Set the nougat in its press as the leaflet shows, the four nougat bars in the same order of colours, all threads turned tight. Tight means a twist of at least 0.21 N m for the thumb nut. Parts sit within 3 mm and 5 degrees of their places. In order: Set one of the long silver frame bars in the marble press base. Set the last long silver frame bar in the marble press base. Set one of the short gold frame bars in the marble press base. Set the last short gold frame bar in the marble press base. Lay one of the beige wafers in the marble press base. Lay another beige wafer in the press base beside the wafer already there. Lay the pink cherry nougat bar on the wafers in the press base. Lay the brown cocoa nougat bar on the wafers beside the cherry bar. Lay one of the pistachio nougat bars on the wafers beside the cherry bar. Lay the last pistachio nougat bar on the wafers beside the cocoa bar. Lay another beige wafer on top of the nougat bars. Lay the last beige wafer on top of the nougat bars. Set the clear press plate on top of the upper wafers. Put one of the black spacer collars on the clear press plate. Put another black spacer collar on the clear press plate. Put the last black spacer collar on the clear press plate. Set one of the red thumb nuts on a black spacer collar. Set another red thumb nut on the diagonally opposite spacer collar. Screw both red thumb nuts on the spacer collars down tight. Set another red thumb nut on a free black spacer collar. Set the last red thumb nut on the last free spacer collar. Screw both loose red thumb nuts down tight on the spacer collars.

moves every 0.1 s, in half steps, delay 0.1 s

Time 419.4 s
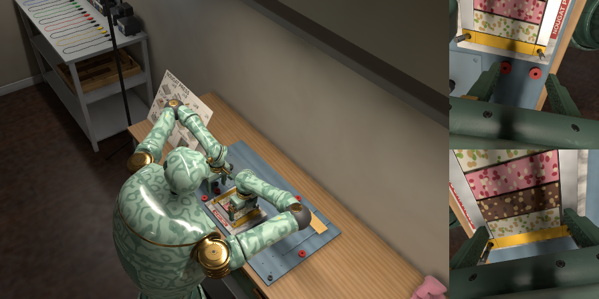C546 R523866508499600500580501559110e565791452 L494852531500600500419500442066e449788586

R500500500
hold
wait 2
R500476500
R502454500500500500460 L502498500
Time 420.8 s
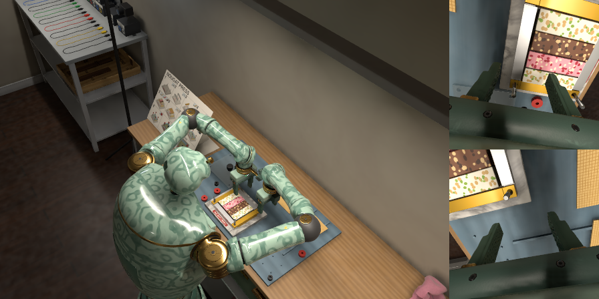C546 R552855507498600500581501558067e569787438 L527856531502600496419499442066e466794578

R644528490500502498500 L635526499493500493500
R642532490500502498500 L633528499495500492500
R632532491500502498500 L627526500497500492500
R622532493500502498500 L615526499497500494500
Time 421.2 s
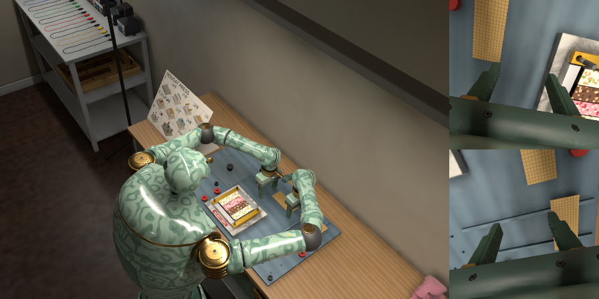C546 R582861505498600500582502557067e572795434 L555862531505599491418498442066e483802565

R598528495 L591524500497500494500
R568524497 L562520499497500494500
R536514500 L534512500
R512506503
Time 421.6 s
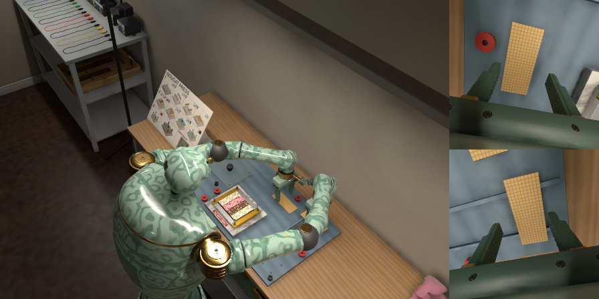C546 R601867504498600500583502556067e570802439 L572867531507599488418498442066e495807544

hold
hold
R498518502500502498500 L500522502
R500538502 L500546502
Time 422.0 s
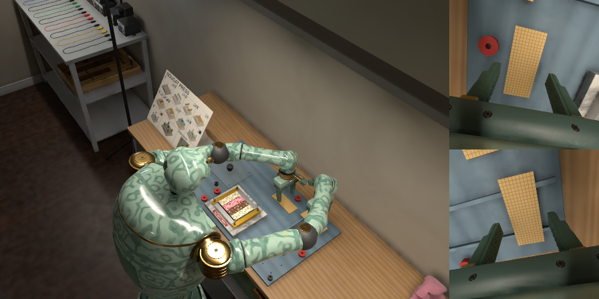C546 R601867504499600500583501556067e570803440 L573867531508599489418500442066e496808542

R500542502 L500550500
R498530502 L500536500
R498514500 L500518498
R498504498
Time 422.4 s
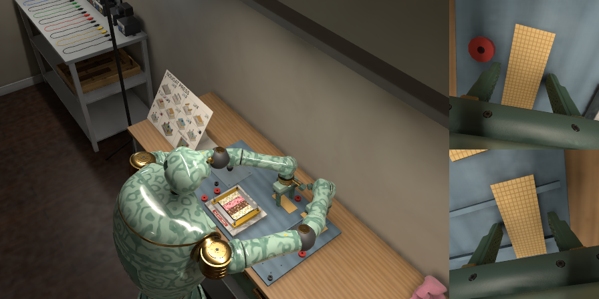C546 R601875505499600500583501556067e569807441 L573877531508599489418500442066e496812539

hold
R500500500500500500481 L498502500500500500481
hold
hold
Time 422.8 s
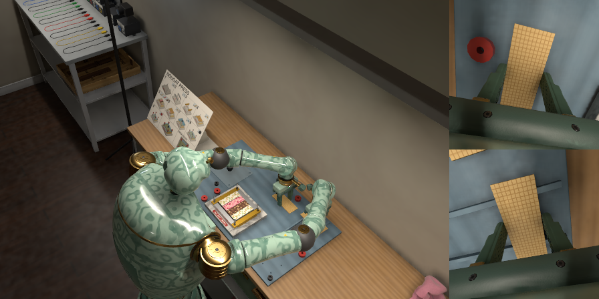C546 R601876505499600500583501556050e569808441 L573877531508599489418500442050e496813539

hold
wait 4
L496482500
L488460497
L463440494e470466578
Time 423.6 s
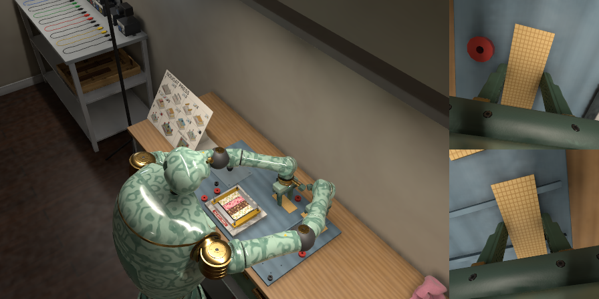C546 R601876505499600500583501556050e569808441 L573877531508599489418500442049e496812540

L438434489
L416430485500498500500
L395428479
L377432477
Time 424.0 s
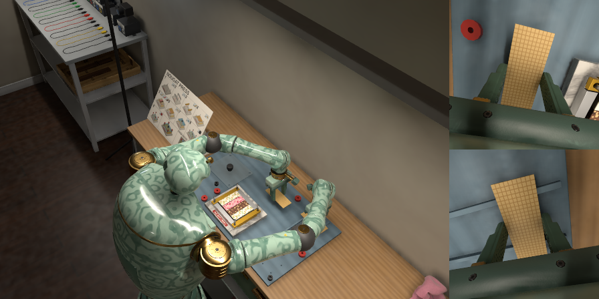C546 R601876505499600500583501556050e569808441 L561863529509599489419501442049e488805558

L362442475
L364466475500498504500
L381502477
L407530482
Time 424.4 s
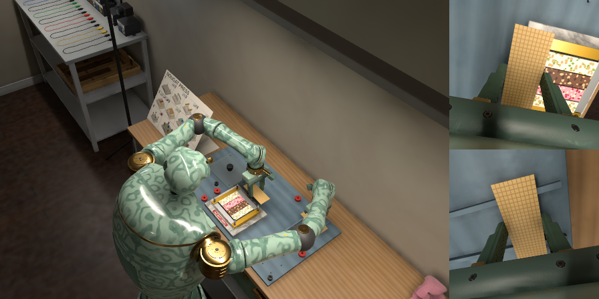C546 R601876505499600500583501556050e569808441 L535852524509599490419502441049e472795574

L447546490
L477544496
L494526497
hold
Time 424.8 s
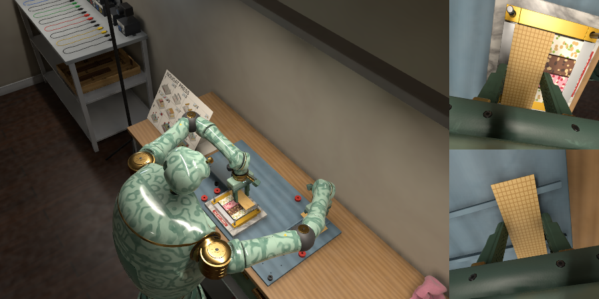C546 R601876505499600500583501556050e569808441 L522859522508599490420501441049e467799579

hold
hold
L498510498
L496518496500500502500
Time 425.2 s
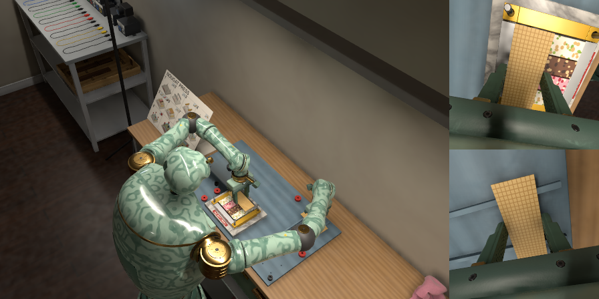C546 R601876505499600500583501556050e569808441 L522860522508599490419500441049e467799578

L498520498
L500518500500500500506
hold
hold
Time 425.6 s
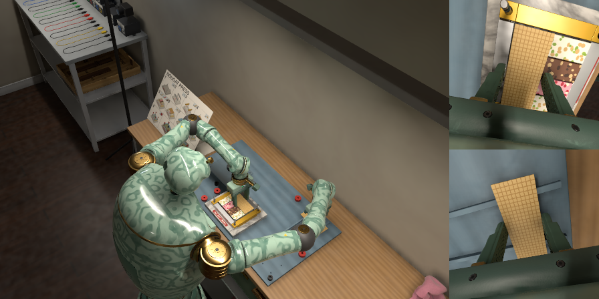C546 R601876505499600500583501556050e569808441 L522864521507599490419499441053e467802578

L498500498
hold
hold
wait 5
R496476498 L498478500
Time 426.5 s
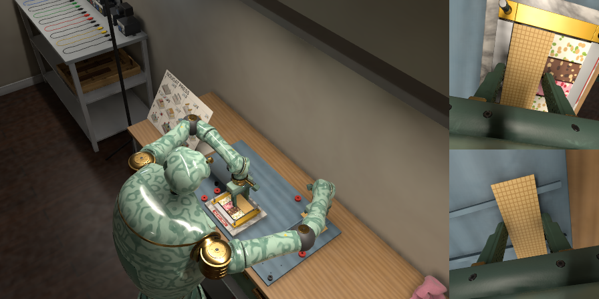C546 R601876505499600500583501556050e569808441 L522865521507599490419500441055e467802578

R486454500 L497454506
R450432505502500498500e511452475 L492438535502500502500
R409428512e508440467 L485440568504498504500
R379436513502498496500 L480464607506498503500
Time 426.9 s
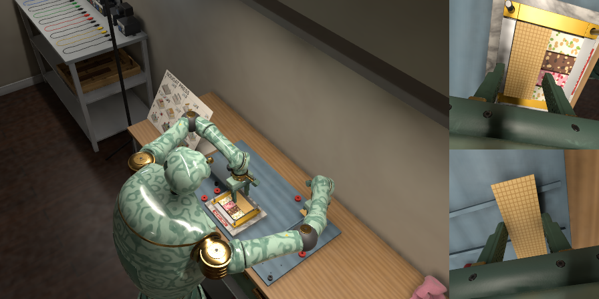C546 R597867505500600501583500556050e570802438 L521857524507599490419500441055e465797580

R365448515502498496500 L474494632507498505500
R357464516502498498500 L473522640507498505500
R355472516502498498500 L475538640507496505500
R353478516502498498500 L475550636509496505500
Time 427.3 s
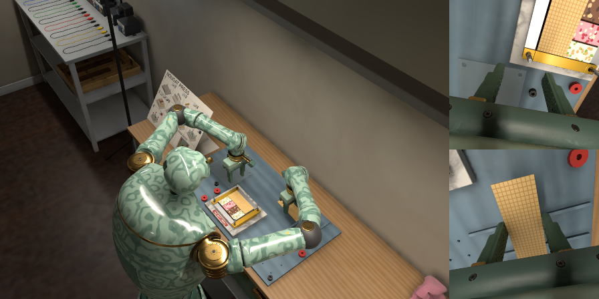C546 R571856508504600502582496557050e571792435 L516854549504600494420500439055e450796587

R353484516502498498500 L476552625509498505500
R351492516504498498500 L480548595
R353500516504498496500 L486536560504500502500
R355510516502498496500 L493520529504498502500
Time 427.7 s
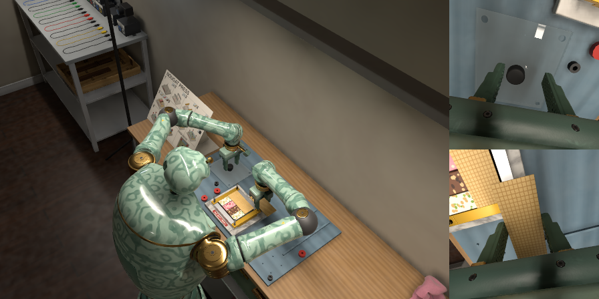C546 R540853511507600504581492558050e567784444 L511865575500600498421499438055e440802589

R365518515502496498500
R403528511
R442532504
R476524503 L502500498
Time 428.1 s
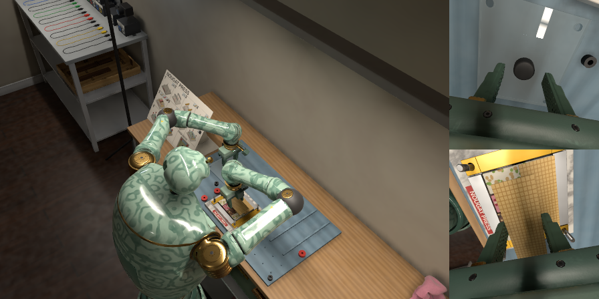C546 R516856514510599505580489559050e557781461 L510867578500600500422500437055e439803590

R492508501500500500500
R498500500
hold
L500502498
